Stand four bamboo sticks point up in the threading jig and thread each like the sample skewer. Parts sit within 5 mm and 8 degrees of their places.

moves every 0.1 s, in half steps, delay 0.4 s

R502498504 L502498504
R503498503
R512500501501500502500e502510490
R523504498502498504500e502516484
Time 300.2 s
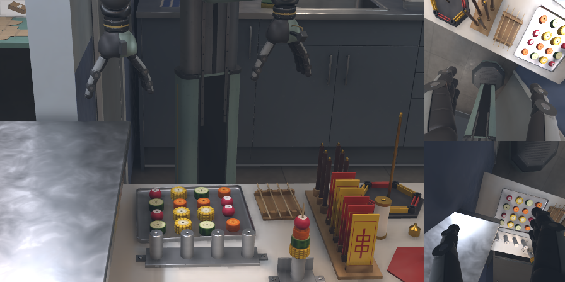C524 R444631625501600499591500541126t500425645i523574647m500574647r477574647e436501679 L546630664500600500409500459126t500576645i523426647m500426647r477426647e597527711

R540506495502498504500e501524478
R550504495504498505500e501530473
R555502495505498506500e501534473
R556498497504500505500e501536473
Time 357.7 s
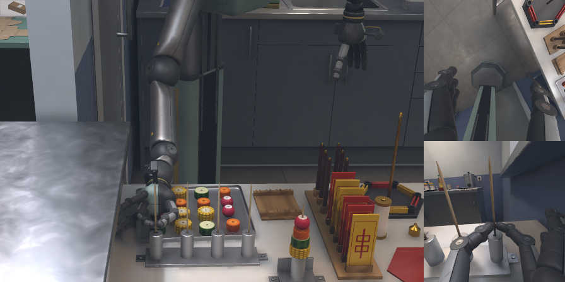C524 R470690566504500400400499496002t500489645i523591638m500509647r477591638e465646702 L602642710501600500442500418126t500576645i523426647m500426647r477426647e621539776

R518462571503500512500i500509494r500509493e445498573
R532448586507498521500t500499500i500506495m500501500r500507494e435490584
R547442595511498530500t500497500i500504497m500503500r500505496e436484583
R560438594513498538500t500494500i500504497m500507500e446480570
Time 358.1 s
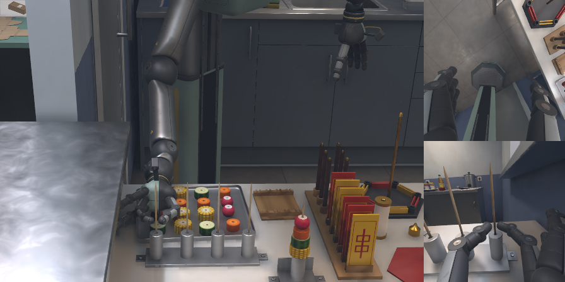C524 R470688571504500400400498496012t500484645i523595635m500514647r477594636e461647709 L602642710500600500442500418126t500576645i523426647m500426647r477426647e621539776

R570436592514496540500t500491500i500503497m500510500e455478557
R569436590514494540500t500489500m500511500e464480547
R566438589514492540500t500488500i500502498m500511500e473482538
R561444582513492538500t500490499m500509500e485490531
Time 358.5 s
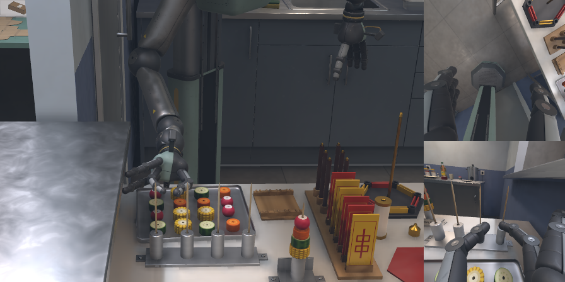C524 R480677590504510401403476494019t500481645i523601631m500517647r477603629e447643727 L602642710501600500442500418126t500576645i523426647m500426647r477426647e621539776

R547456560509492529500m500505500e497496519
R535468544506494519500e500500511
R518482525502498510500t500499500
R507492510
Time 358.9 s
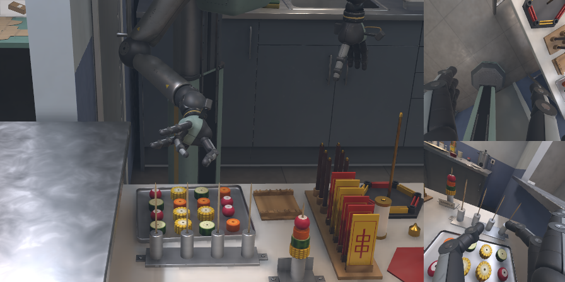C524 R496663610504524403416448484046t500468645i523601631m500531647r477602629e441639736 L602642710501600500442500418126t500576645i523426647m500426647r477426647e621539776

R502496504
R499496503500500500500
hold
hold
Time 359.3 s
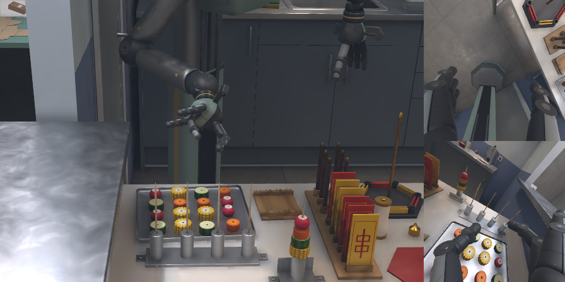C524 R499660615504526404420443481048t500466645i523601630m500532647r477602629e442640738 L602642710501600500442500418126t500576645i523426647m500426647r477426647e621539776

hold
R498500501501500502500
R497502497501500506500
R495506494503500512500
R493510490506500517500e511508491
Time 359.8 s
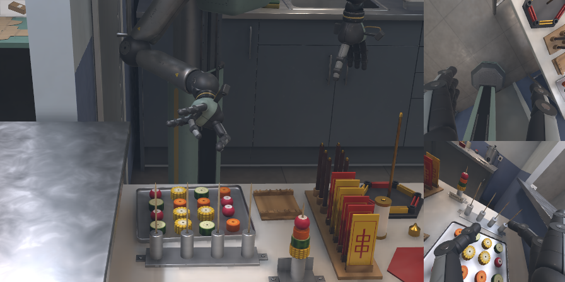C524 R499660615504526404420443481048t500466645i523601630m500532647r477602629e442639738 L602642710501600500442500418126t500576645i523426647m500426647r477426647e621539776

R490514487508500523500e517512490
R486518484511500530500e519514485
R485522481514498535500e521516479
R484524479515498539500e525516478
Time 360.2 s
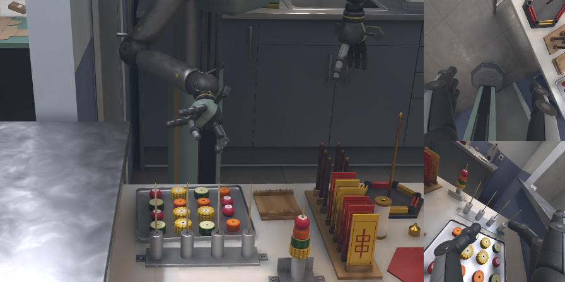C524 R498662613502528404424438480048t500466645i523601630m500532647r477602629e443640737 L602642710501600500442500418126t500576645i523426647m500426647r477426647e621539776

R482526480519496542500e530516474
R479528479525494546500e531518471
R480530480528492549500e534518469
R481530482530488548500e538516468
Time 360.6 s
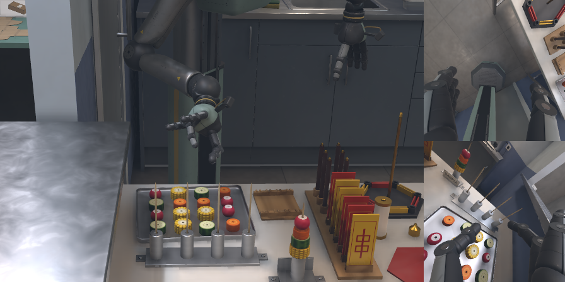C524 R495668608494538408443422472048t500466645i523601630m500532647r477602629e447643733 L602642710501600500442500418126t500576645i523426647m500426647r477426647e621539776

R482530484534486546500e539516465
R484532488537482545500e540516462
R487530490540478541500e540512462
R490528493541476538500e544510461
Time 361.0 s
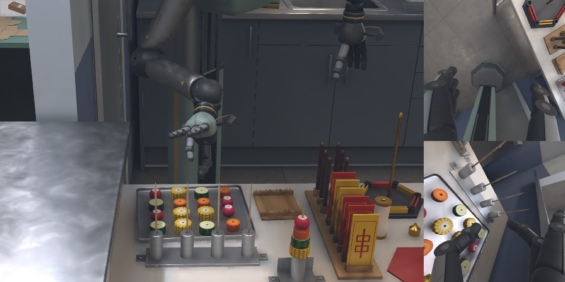C524 R490675604484552416475416452048t500466645i523601630m500532647r477602629e454647727 L602642710501600500442500418126t500576645i523426647m500426647r477426647e621539776

R495526498542472536500e544508461
R499526503544468531500e542506461
R502522505545466526500e541504460
R509518509545462522500e542502461
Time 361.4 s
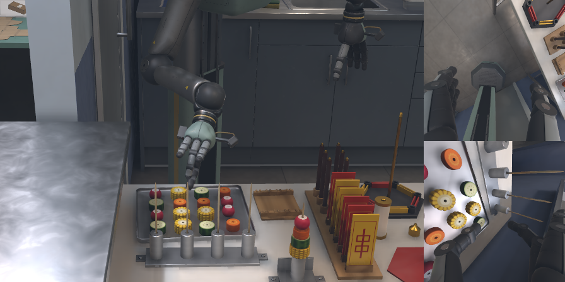C524 R488682601478568430506429430048t500466645i523601630m500532647r477602629e463650719 L602642710501600500442500418126t500576645i523426647m500426647r477426647e621539776

R514516511542462516500e540500462
R515512513540462511500e535498467
R517508514536462506500e534498469
R517504514532464503500e533496470
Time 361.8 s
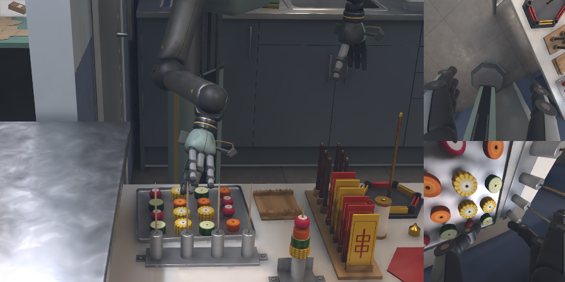C524 R488689602477585452542464416048t500466645i523601630m500532647r477602629e471651712 L602642710501600500442500418126t500576645i523426647m500426647r477426647e621539776

R520504515530466500500e531496471
R517500514526470499500e526494475
R516498512521472497500e523494479
R516496511516476497500e520496480
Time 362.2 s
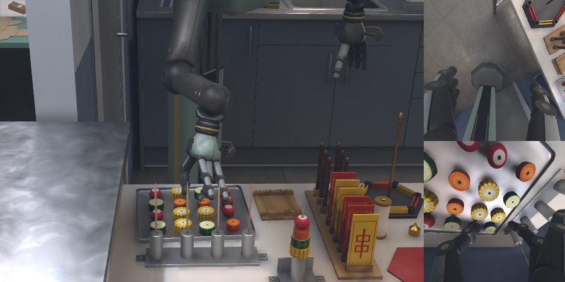C524 R492691605482593469563486424048t500466645i523601630m500532647r477602629e479650706 L602642710501600500442500418126t500576645i523426647m500426647r477426647e621539776

R513496510514482496500e517496484
R508496507509488496500e512496488
R504496505504494498500
hold
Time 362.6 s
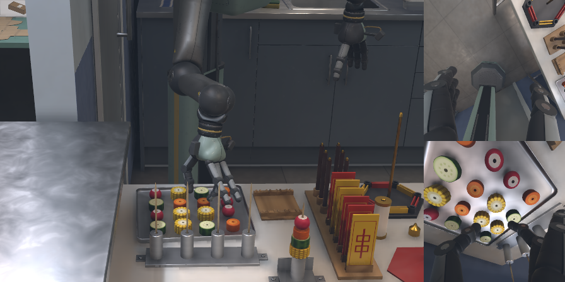C524 R496692608490598484580499440048t500466645i523601630m500532647r477602629e483649701 L602642710501600500442500418126t500576645i523426647m500426647r477426647e621539776

R499498503500500500500
hold
hold
hold
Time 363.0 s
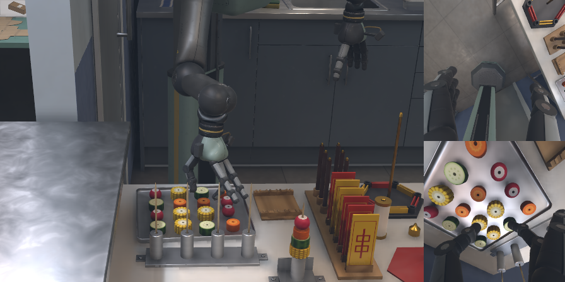C524 R498692609492599488584500445048t500466645i523601630m500532647r477602629e484649700 L602642710501600500442500418126t500576645i523426647m500426647r477426647e621539776

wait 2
R503514503
R505532502
R505544502502498499500
R505548502t500502500i500501499m500498500
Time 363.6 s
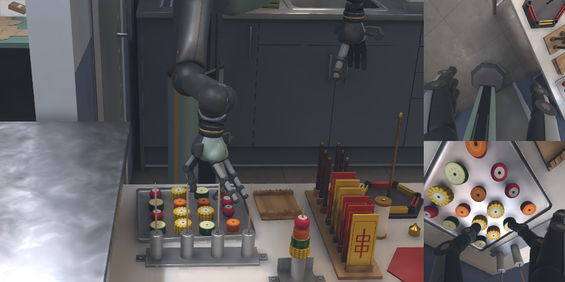C524 R498692608492599488583500445048t500466645i523601630m500532647r477602629e484649700 L602642710501600500442500418126t500576645i523426647m500426647r477426647e621539776

R503542501t500505500m500495500
R501530502m500495500
R499514503t500505500m500495500
R497506503t500505500i500502498m500495500
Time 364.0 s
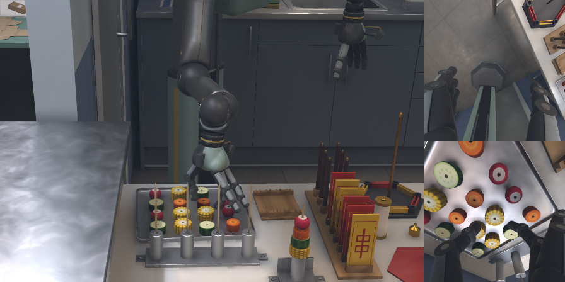C524 R499701608493599489584500446048t500466645i523601630m500532647r477602629e489650701 L602642710501600500442500418126t500576645i523426647m500426647r477426647e621539776

Rt500502499m500497499
Rt500504499i500500499m500491498r500498501
Rt500507498i500497502m500486496r500495504
Rt500508498i500494504r500494505
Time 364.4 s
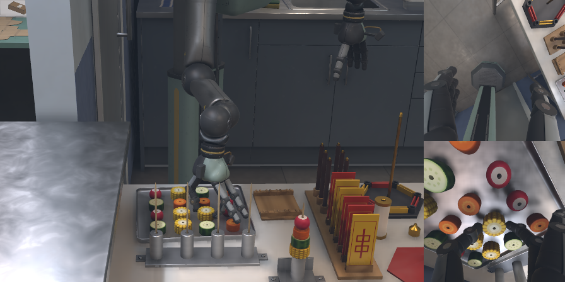C524 R499706608493599489584500446039t500471645i523600631m500528647r477602629e491650702 L602642710501600500442500418126t500576645i523426647m500426647r477426647e621539776

Rt500509498i500495504m500486496r500494505
R499498503500502500500i500497502r500494505
R499496503i500499501r500493505
R498488501500498500500i500499501r500493505
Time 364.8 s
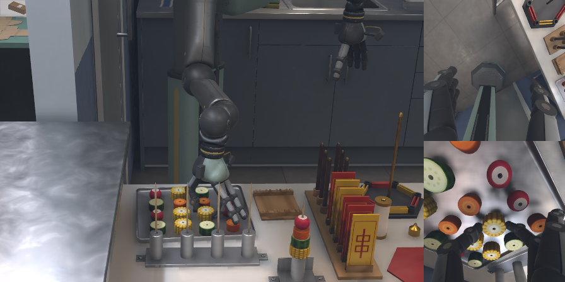C524 R499706608493599489584500446038t500471645i523592638m500526646r477597634e491650702 L602642710501600500442500418126t500576645i523426647m500426647r477426647e621539776

R497476499500494500500i500497502r500494504
R493458490500488500500i500498501r500495503
R487442482500478500500
R477428469502468499500
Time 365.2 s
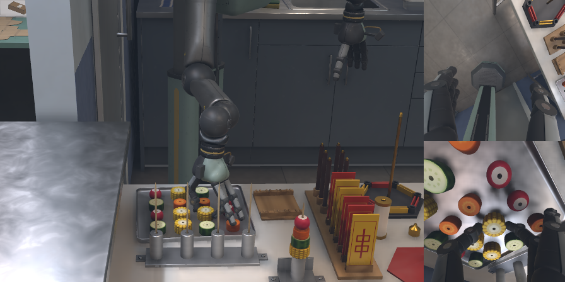C524 R499705608492599489584501446037t500471645i523591639m500526646r477591639e491650702 L602642710501600500442500418126t500576645i523426647m500426647r477426647e621539776

R470424457502462499500r500497501
R462420445502458499500
R460420439502454499500m500487497r500497502
R459422437500454500500r500495502
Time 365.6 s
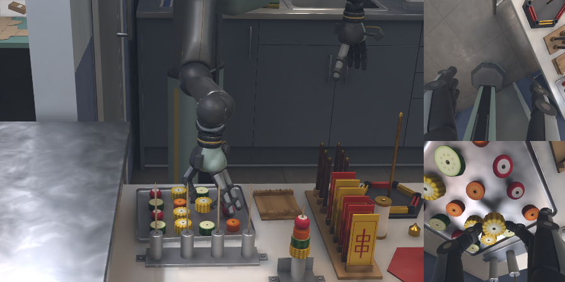C524 R495692602495599489593501463037t500471645i523584643m500526646r477585642e488648698 L602642710501600500442500418126t500576645i523426647m500426647r477426647e621539776

R456420436499452498500
R456420436499452498500r500498501
R456420436498454501500r500499500
R457424438498454501500
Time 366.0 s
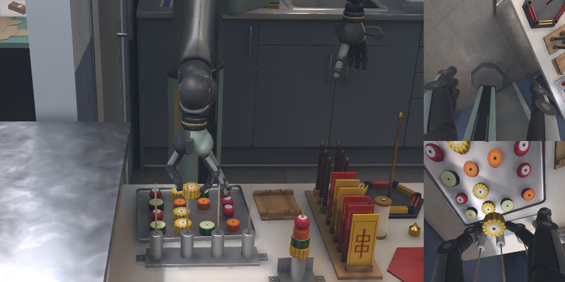C524 R488677591499599489600500492037t500471645i523584643m500526646r477582644e489641685 L602642710501600500442500418126t500576645i523426647m500426647r477426647e621539776

R458424440497456499500
R463430447497460499500
R469442455496466500500
R477456469496476500500
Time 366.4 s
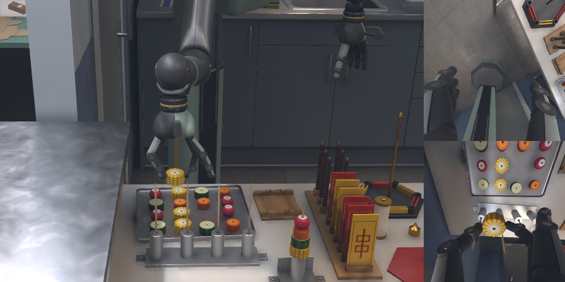C524 R477659574505599489595499533037t500471645i523584643m500526646r477578645e488627669 L602642710501600500442500418126t500576645i523426647m500426647r477426647e621539776

R486472482497484499500
R492484493
R497490499498498501500
hold
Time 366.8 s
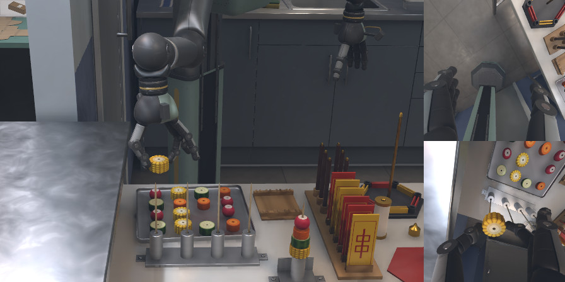C524 R471648565508599489585499553037t500471645i523584643m500526646r477578645e484612658 L602642710501600500442500418126t500576645i523426647m500426647r477426647e622539776

hold
R499498503500500500500
hold
hold
